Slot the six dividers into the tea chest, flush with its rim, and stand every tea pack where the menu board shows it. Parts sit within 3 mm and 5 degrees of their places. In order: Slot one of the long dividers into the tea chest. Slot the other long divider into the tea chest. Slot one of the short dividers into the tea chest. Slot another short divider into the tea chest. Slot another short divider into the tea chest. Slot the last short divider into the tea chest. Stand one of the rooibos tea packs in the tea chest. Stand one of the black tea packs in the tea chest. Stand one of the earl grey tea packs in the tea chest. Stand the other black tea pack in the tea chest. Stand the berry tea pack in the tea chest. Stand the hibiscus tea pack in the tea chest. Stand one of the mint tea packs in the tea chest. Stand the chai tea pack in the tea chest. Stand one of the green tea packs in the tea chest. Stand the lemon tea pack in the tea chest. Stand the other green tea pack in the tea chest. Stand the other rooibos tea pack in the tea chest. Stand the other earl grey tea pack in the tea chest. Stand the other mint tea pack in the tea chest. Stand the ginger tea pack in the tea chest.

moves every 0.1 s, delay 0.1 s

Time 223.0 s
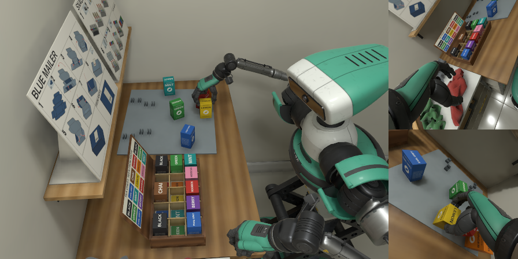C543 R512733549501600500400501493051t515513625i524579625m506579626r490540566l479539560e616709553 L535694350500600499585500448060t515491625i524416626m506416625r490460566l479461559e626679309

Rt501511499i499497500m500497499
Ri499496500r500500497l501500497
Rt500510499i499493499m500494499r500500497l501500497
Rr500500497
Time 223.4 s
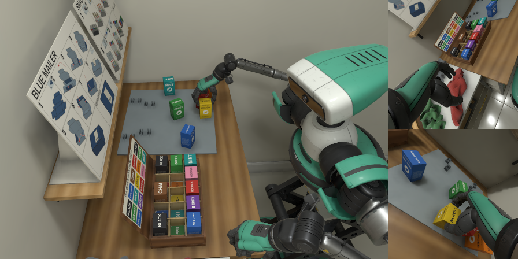C543 R512733549501600500400501493049t515515624i523579625m507579625r490540562l479539556e616709553 L535694350500600499585500448060t515491625i524416626m506416625r490460566l479461559e626679309

Rr500500497l500500498
R500499500r500500497l500500498
R500492499
R500484497i500495500r500501498l500501498
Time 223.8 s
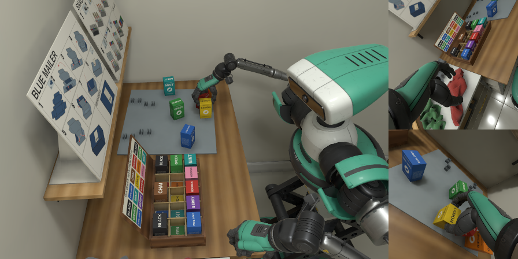C543 R512732549501600500400501493049t515514624i523578625m507579625r490540559l479539553e616708553 L535694350500600499585500448060t515491625i524416626m506416625r490460566l479461559e626679309

R499476488501497500500
R497471477501493500500e486494507
R495469465500488500500r499501499l500501499e479491509
R493469456500484500500e475487511
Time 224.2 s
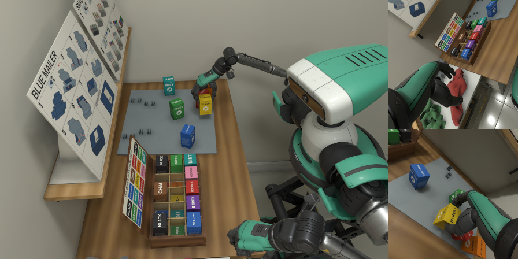C543 R511721540500600501401500483049t515515624i524579625m507579625r490541558l479540552e610705556 L535694350500600499585500448060t515491625i524416626m506416625r490460566l479461559e626679309

R492472451500482500500e471483511
R491475448499480500500r500501499l500501499e467480510
R490479447499479500500e465475509
R489483446499478500500e465471508
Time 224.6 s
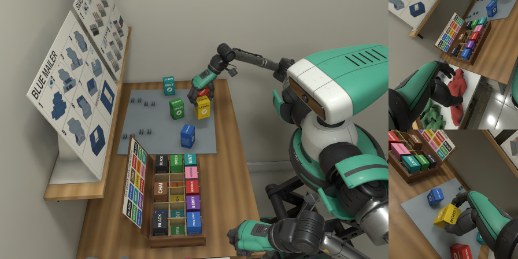C543 R507710518500600501410501456049t515515624i524579625m507579625r490542556l478542551e597696561 L535694350500600499585500448060t515491625i524416626m506416625r490460566l479461559e626679309

R488488445499477500500e463467505
R486491444499476500500e461464502
R485494444499476500500
R484495445499476501500
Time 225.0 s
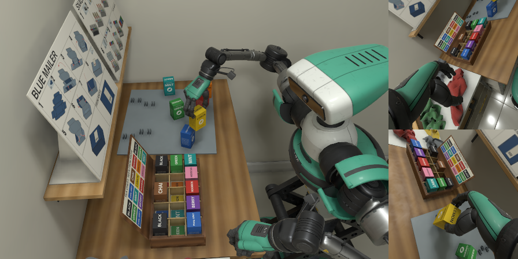C543 R501706495501600501431501427049t515515624i524579625m507579625r490542556l478542551e580681562 L535694350500600499585500448060t515491625i524416626m506416625r490460566l479461559e626679309

R483495445499476501500
R483495445499476500500
R482494445499477500500e453462471
R482493445498478501500e455467466
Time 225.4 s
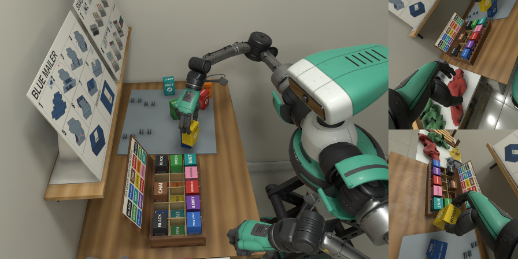C543 R494703471501600502461502408049t515515624i524579625m507579625r490542556l478542551e559663553 L535694350500600499585500448060t515491625i524416626m506416625r490460566l479461559e626679309

R484495444498479501500e456477462
R486498444499479501500e457484458
R487503444499481500500e459490454
R487505444499483500500
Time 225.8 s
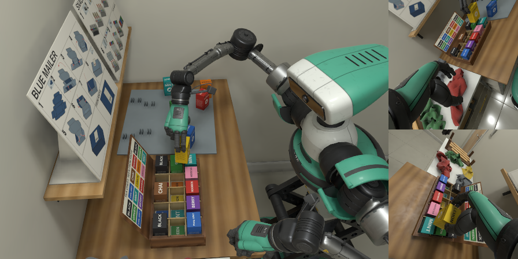C543 R488702447501600501491501400049t515515624i524579625m507579625r490542556l478542551e541655535 L535694350500600499585500448060t515491625i524416626m506416625r490460566l479461559e626679309

R489510449499487501500
R491511457499491501500
R494512471e486503475
R496511483
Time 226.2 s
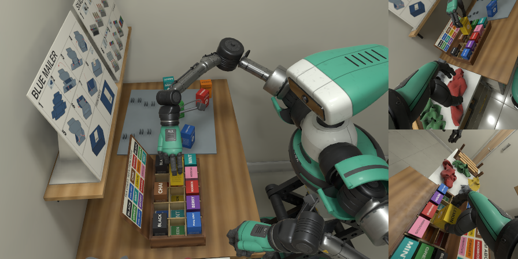C543 R484707429501600501505501400049t515515624i524579625m507579625r490542556l478542551e530656519 L535694350500600499585500448060t515491625i524416626m506416625r490460566l479461559e626679309

R498507493
hold
hold
R500499501499500500500
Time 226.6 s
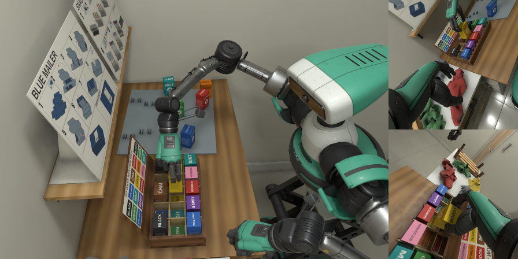C543 R484709427500600500505500400049t515515624i524579625m507579625r490542556l478542551e530656517 L535694350500600499585500448060t515491625i524416626m506416625r490460566l479461559e626679309

hold
R500500500
R500505500500500499500
R500510500499500498500
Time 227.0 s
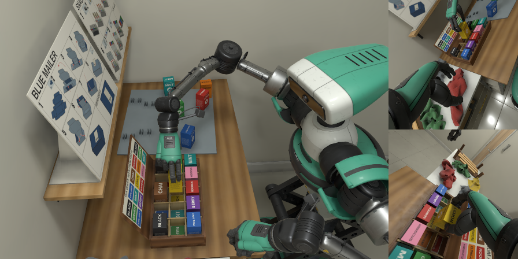C543 R484710427501600500505500400049t515515624i524579625m507579625r490542556l478542551e529657517 L535694350500600499585500448060t515491625i524416626m506416625r490460566l479461559e626679309

R500517500
R500521500
R500518500
R500513500e499502499
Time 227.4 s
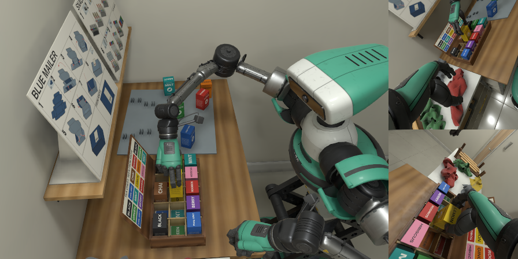C543 R484717427502600499505499400049t515515624i524579625m507579625r490542556l478542551e528661518 L535694350500600499585500448060t515491625i524416626m506416625r490460566l479461559e626679309

R501509500
R501507500500500500500
R500509500
R500512500
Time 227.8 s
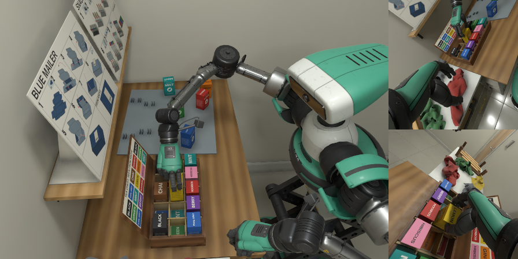C543 R484721427502600499505499400049t515515624i524579625m507579625r490542556l478542551e528662517 L535694350500600499585500448060t515491625i524416626m506416625r490460566l479461559e627678309

R500517500
R500521500
R500520500
R500515500t501508499i500496499m499496499r500501500
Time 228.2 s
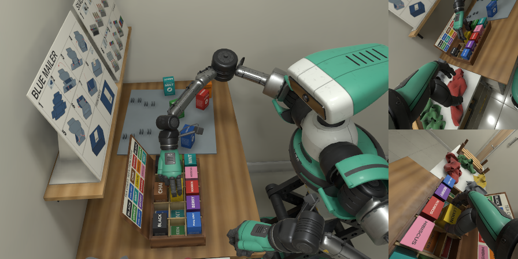C543 R484730427502600499505499400049t515515624i524579625m507579625r490542556l478542551e527666517 L535694350500600499585500448060t515491625i524416626m506416625r490460566l479461559e627678309

R501508500t500503500i500499500m500499500
Rt500499500i500501500m500501500r500499500
Rt500499500i500501500m500501500r500499500
R500500501t500498500i500502500m500502500
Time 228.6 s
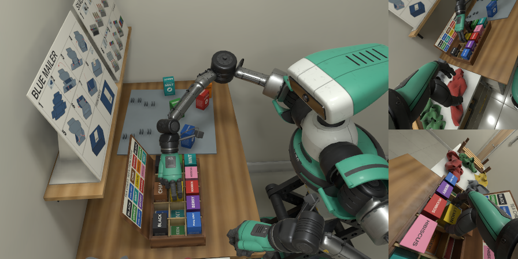C543 R484732426502600499505499400052t515513624i524580625m506580625r490542556l478542551e527667517 L535694350500600499585500448060t515491625i524416626m506416625r490460566l479461559e627678309

Rt500498500i500502500m500502500e500496499
Rt500497500i500504500m500504500
Ri500503500m500503500l500500501
Rr500498503l500500503
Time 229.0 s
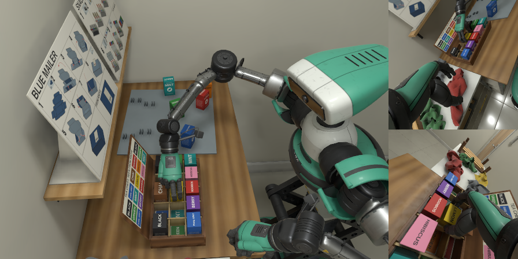C543 R484732427502600499505499400058t515510624i524584625m506584625r490542556l478542551e527666517 L535694350500600499585500448060t515491625i524416626m506416625r490460566l479461559e626679309

R500499500r500499506l500499503
Rl501498505
Rr500500503l500499503
Rr500500502l501498503
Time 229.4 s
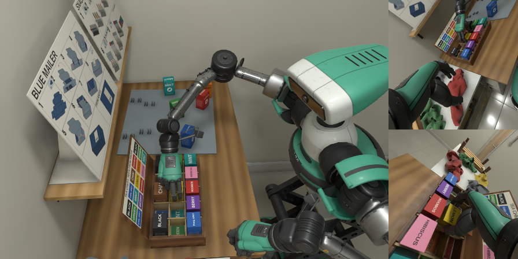C543 R484732427502600499505499400059t515510624i524584625m506584625r490540562l478540556e527666517 L535694350500600499585500448060t515491625i524416626m506416625r490460566l479461559e626679309

Rr500500502l501499503
Rr500500502
R500498500r500500502l500500502
R500492500r500500502
R500485502
R501481511
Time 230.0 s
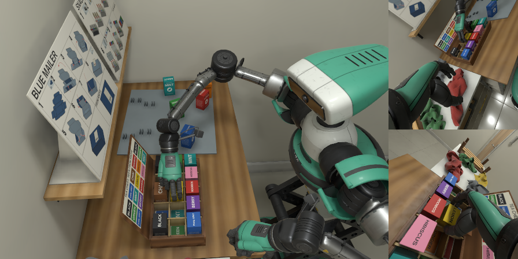C543 R484730427502600499505499400059t515510624i524584625m506584625r490540566l479539559e527665517 L535694350500600499585500448060t515491625i524416626m506416625r490460566l479461559e626679309

R501481521t500502500i500498500m500498500
R500483536t500505500e514496526
R499485549t500502500e519498533
R498489557501498500500t500503500i500498500m500498500e521500533
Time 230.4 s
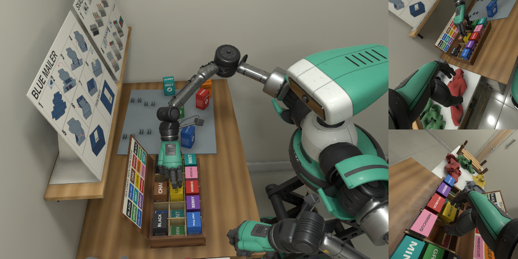C543 R484722438502600499505499400055t515512624i524583625m506583625r490540566l479539559e533663528 L535694350500600500585500448060t515491625i524416626m506416625r490460566l479461559e626679309

R498493560501496499500t500499500i500499500m500499500e521506531
R498496561501494500500e521507528
R498501562501492500500e519509524
R496502562501491500500e517508519
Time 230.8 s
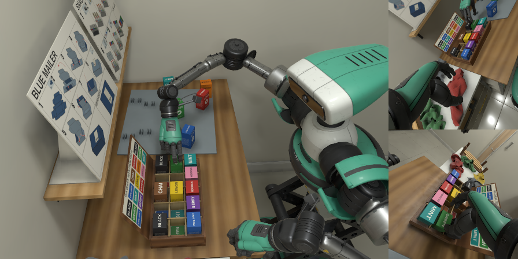C543 R483719464502600500511499401054t515512624i524581625m506581625r490540566l479539559e542666540 L535694350500600500585500448060t515491625i524416626m506416625r490460566l479461559e626679309

R496504562501491500500e512508514
R496503562501490500500e512507512
R497504562501490500500e507506508
R497503562501490500500e506504506
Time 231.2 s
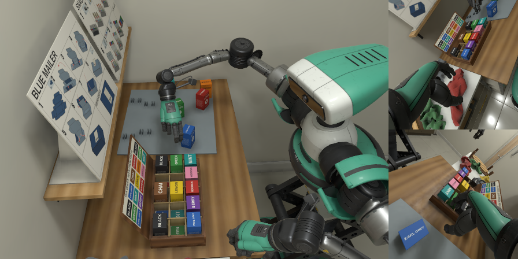C543 R482721490501600500525500403054t515512624i524581625m506581625r490540566l479539559e548669546 L535694350500600499585500448060t515491625i524416626m506416625r490460566l479461559e626679309

R497500562501490500500e503502503
R498498562501490500500e501502501
R499496561501491500500e499501499
R499498562501492500500e497502497
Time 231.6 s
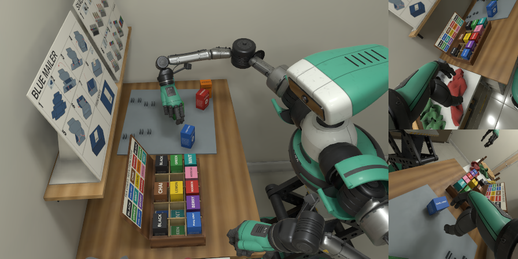C543 R481720517501600500538500408054t515512624i524581625m506581625r490540566l479539559e549670547 L535694350500600499585500448060t515491625i524416626m506416625r490460566l479461559e626679309

R498501561501493501500e491502494
R497506556e486502490
R497508548
R498510534
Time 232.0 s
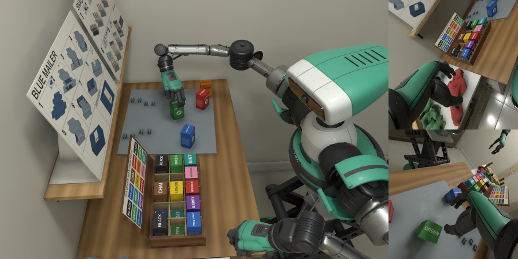C543 R480721541500600500545500411054t515512624i524581625m506581625r490540566l479539559e545671544 L535694350500600499585500448060t515491625i524416626m506416625r490460566l479461559e626678309

R499511521
R498507509
hold
R500500500
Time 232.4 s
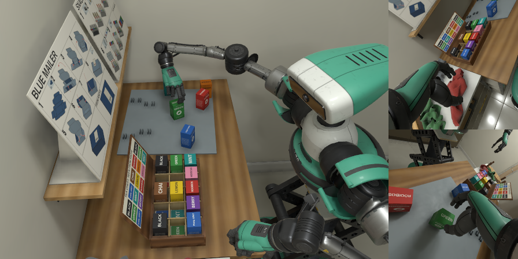C543 R480724549500600501545500411054t515512624i524581625m506581625r490540566l479539559e542673541 L535694350500600499585500448060t515491625i524416626m506416625r490460566l479461559e627678309

hold
hold
hold
R500505501501499499500
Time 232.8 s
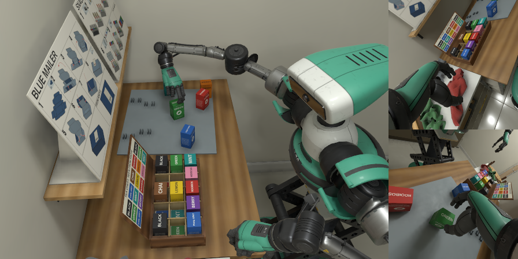C543 R480724549500600501545501411054t515512624i524581625m506581625r490540566l479539559e542673541 L535694350500600499585500448060t515491625i524416626m506416625r490460566l479461559e626678309

R500511501
R499516501
R499516500t500503500i500497500m500497500
R500512500i500498500m500498500
